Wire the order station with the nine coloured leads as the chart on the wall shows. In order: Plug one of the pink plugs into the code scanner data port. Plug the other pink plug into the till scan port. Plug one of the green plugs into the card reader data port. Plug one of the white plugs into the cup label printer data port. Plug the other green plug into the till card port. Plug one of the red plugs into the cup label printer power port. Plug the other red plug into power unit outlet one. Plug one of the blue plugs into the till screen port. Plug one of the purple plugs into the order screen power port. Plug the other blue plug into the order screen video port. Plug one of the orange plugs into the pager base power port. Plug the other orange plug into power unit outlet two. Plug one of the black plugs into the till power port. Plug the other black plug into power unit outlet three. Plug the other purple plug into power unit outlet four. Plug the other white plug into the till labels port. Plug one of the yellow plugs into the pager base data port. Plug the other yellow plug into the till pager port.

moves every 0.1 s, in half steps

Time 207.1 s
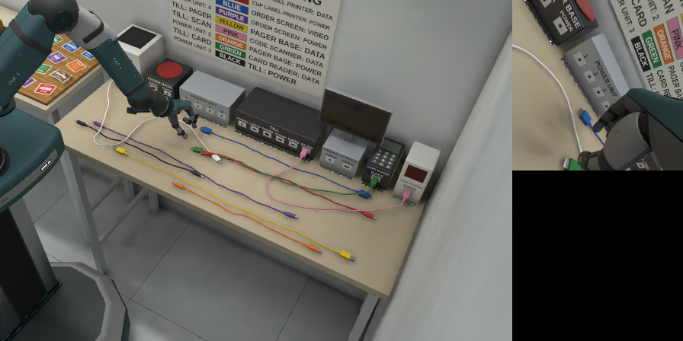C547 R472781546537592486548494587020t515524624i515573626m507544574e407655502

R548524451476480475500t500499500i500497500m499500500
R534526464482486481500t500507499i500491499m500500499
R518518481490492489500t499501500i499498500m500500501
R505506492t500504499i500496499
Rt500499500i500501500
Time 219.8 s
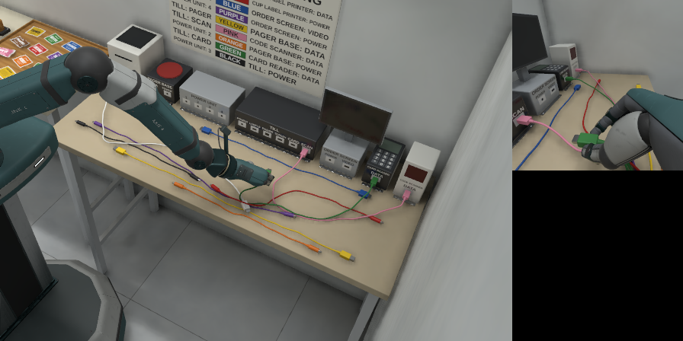C547 R528777503539572558583500444004t515534625i515561626m507544566e426674478

R541518583510494498500t499507498
R546520587510494498500t499508498i501491498
R548522580508494499500t500509497i502490497m500500499
R545524567506496500500t500511497i502489497m500500498
R540522552504496501500t501512496i502488496m500501498
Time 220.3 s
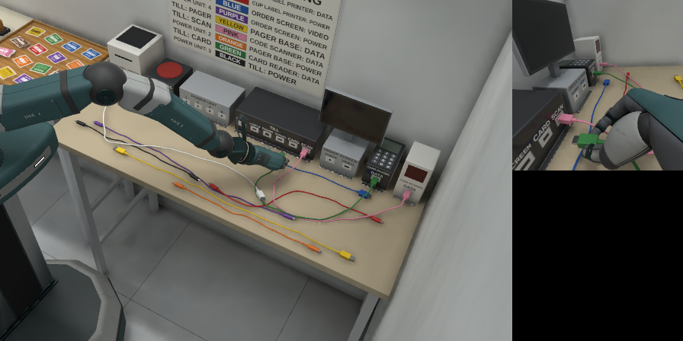C547 R540783524536567564585504448004t514534624i516561626m507544565e430691487

R531518538t501513496i502487496
R516510520
R504502505501500497500t501511497i501489497m500500499
Rt501510497i501491497
Rt501506498i501494498
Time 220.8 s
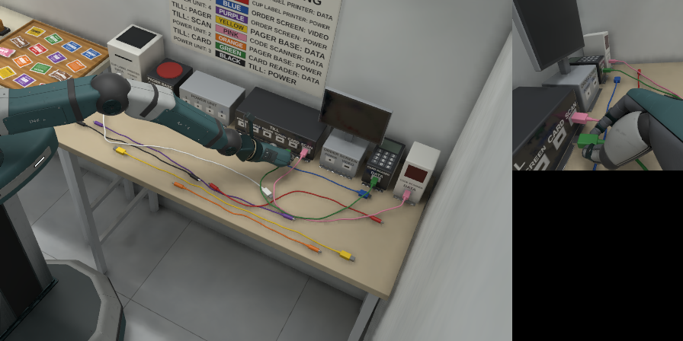C547 R544785530536566566586504449004t514534624i515561626m507545563e431699489

Ri501494498m500499501
R502502499t501507498m500499502
R505502507503502501500m500499503
R509504512505502502500
R509506514505502502500
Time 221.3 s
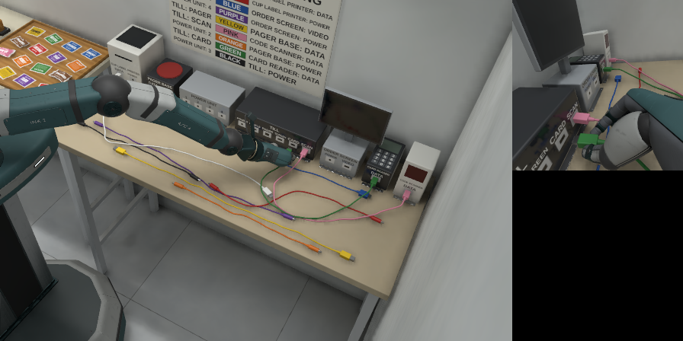C547 R545786531536566566586505449004t514533624i516561626m507544565e431701490

R510504516503502503500
R509504514503500501500
R509500514
R506500511
R505500509
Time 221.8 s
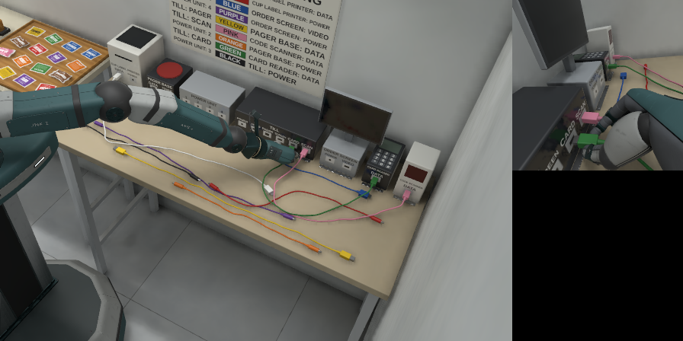C547 R547787535535564568585508449004t514533624i516561626m507544566e431706491

R505498507500500500500
R505498507
Rt503508498i501493498
Rt504509498i501491498m500501499
Rt504510497i501490497m500501498
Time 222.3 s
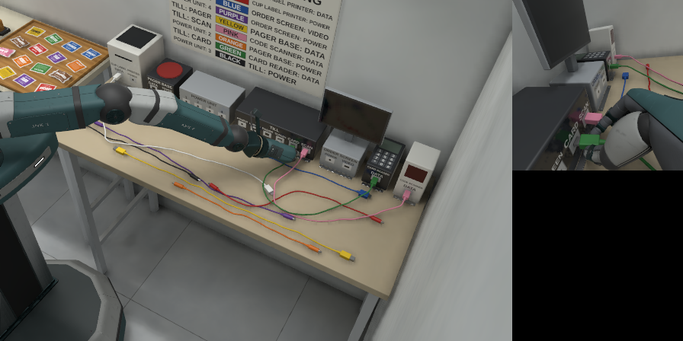C547 R548786536535564568586508449004t512534624i515561626m507544566e431708491

Rt505511497i502489497
R501500502t505517495i503484495
R497500503504504501500t507528488i505473488
R493500505510506503500t508536482i507465481
R496500508
R500500511i507464481m500500499
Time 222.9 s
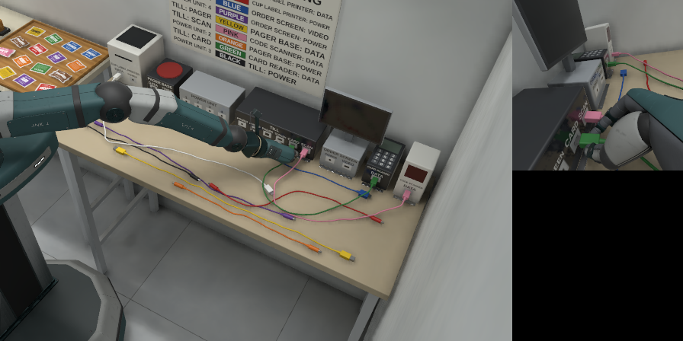C547 R547787536536562570584511447002t512536623i516561626m507545564e431707491

R500500513502500499500
R502500516i507465481
R500500519500498500500
R501498521
R502500523t512533483
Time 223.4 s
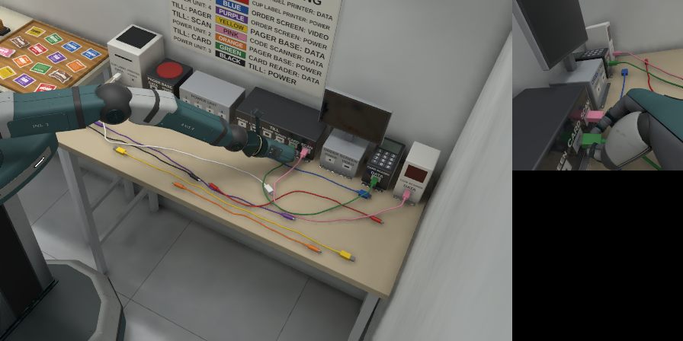C547 R548787537535562570584512447001t510537623i516561626m507545563e431708492

R501500525
R500500523499498498500t510532484i507463480
hold
hold
R501500521
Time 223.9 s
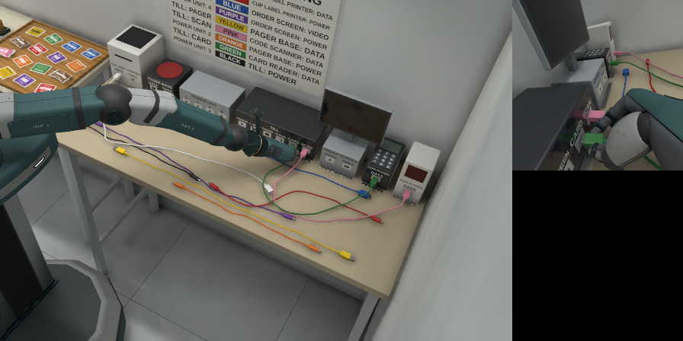C547 R548787538535562570584512447000t508539622i516562626m507545563e431709492

hold
hold
R500500519
R500500517
Rt511528487i506466483
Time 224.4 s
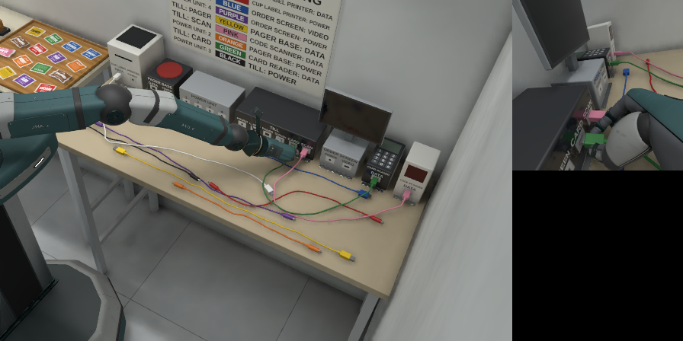C547 R548787538535562570584512447000t507539622i516562626m507545563e431709492

R497500514t510523491i505470487
R495500508t510520493i504473489
R492500503500500500500t509517494i504475490
R488500496t508515495i503477491
R486500490500502500500t505514495i500478491
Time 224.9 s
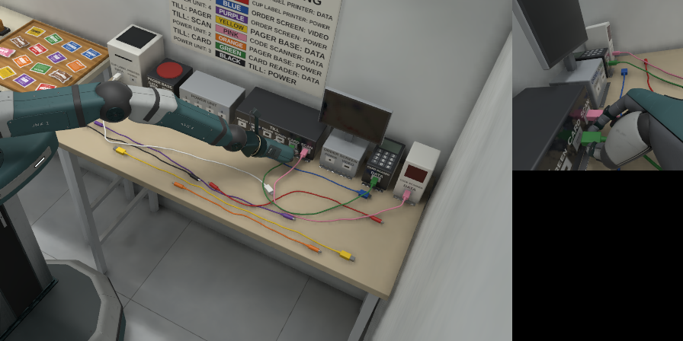C547 R547787537536562570584512447001t512538623i521563627m507545563e431706492

R488500490t503514495i498478492
R493498492t502514495i499481493
R498500494t503510497i500488496
Rt503506498i501492497
Rt503507498i501492498
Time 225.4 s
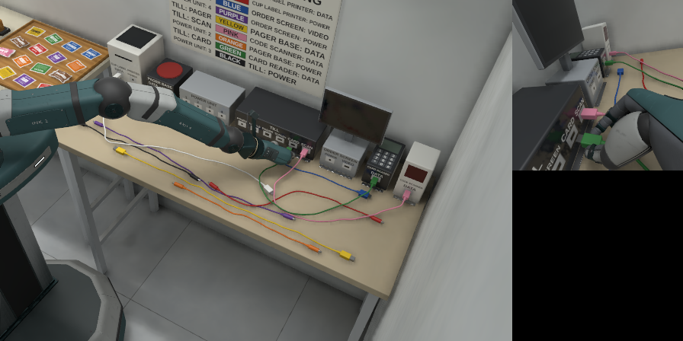C547 R545787535536562570584512446004t511535624i515562626m507545563e431703491

Rt502508498
hold
R499498504
hold
hold
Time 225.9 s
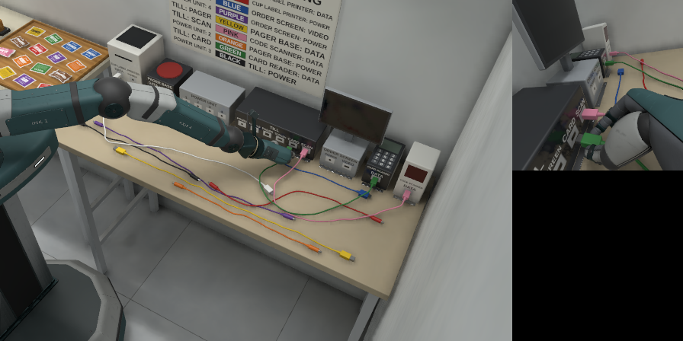C547 R545787535536562570584512446004t511535624i515562626m507545563e431703491

R500500500
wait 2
R501498504494496500500
R505496507486490503500
R508496505482488504500
R509496501482488504500
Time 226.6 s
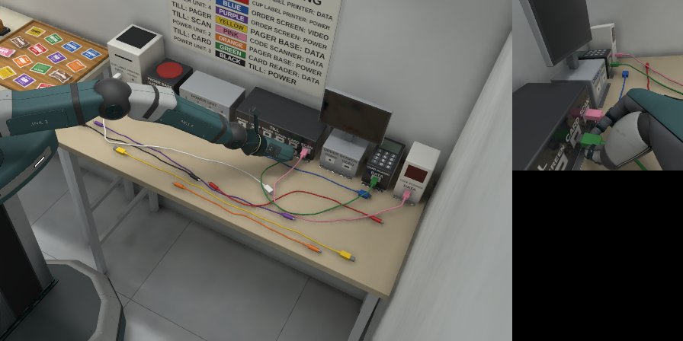C547 R546786536531568566586509450004t511535624i515562626m507545563e431705492

R507496502486492503500
R507498508494496502500
R506500511498498501500
R504500511m500500501
R504498511t501510497i502489497
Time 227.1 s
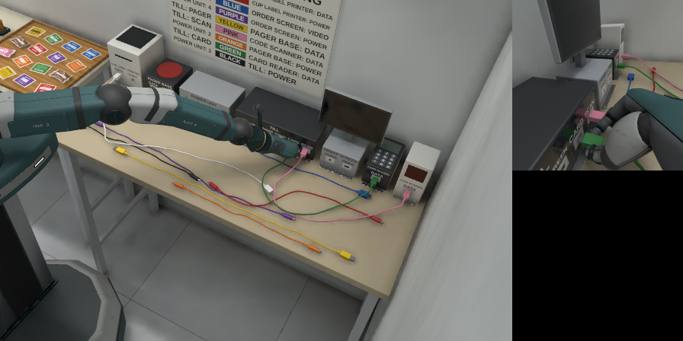C547 R548786537527572563588508454004t510535624i515562626m507545563e431709492

R503500509t501511496i502487496
Rt501513496i503486495m500500499
Rt503513496i503484495
Rt503514496i503482494
hold
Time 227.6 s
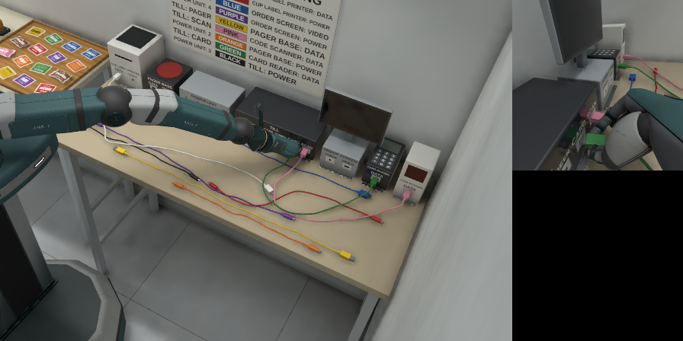C547 R548786538527572564588508454002t508537623i516562626m507545562e431710492

Rt503515495i502481493
R496500506508506499500t505525489i504471487m500500501
R490502508518512502500t508533483i507463480
R491502510516512503500
R493500515509504501500i505462480
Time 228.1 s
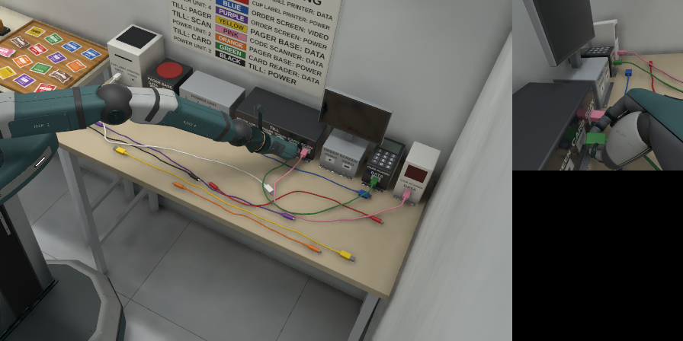C547 R548786538530567567586512450000t508539622i517563626m507545563e431709492

R495500517
R497500520t509530485m500500499
R496500523
R494500525500496500500
R495500527t511527487
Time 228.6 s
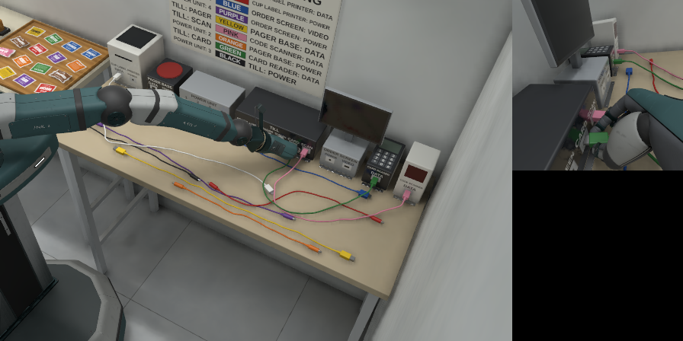C547 R548786539531566569585514449000t504542620i516564626m507545562e431711493

R494500530
R494500530t515527487
R494500530499496498500
hold
hold
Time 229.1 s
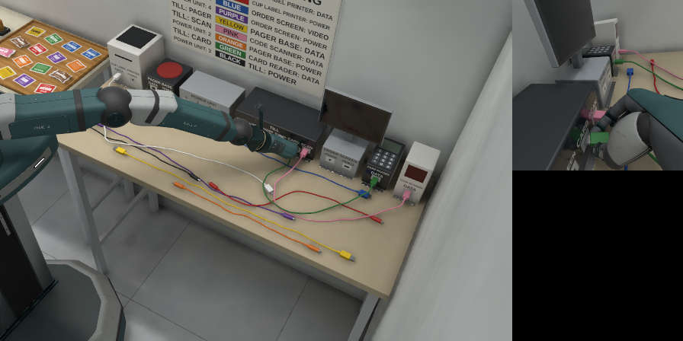C547 R548786539530566568585513449000t503543620i516564626m507545562e431711493

R492500526t514524489i506463482
R489500521500498500500t514520492i505467485
R485502512t513516494i504470487
R482502504500500500500t513514496i504472489
R482500496t511512496i503473490
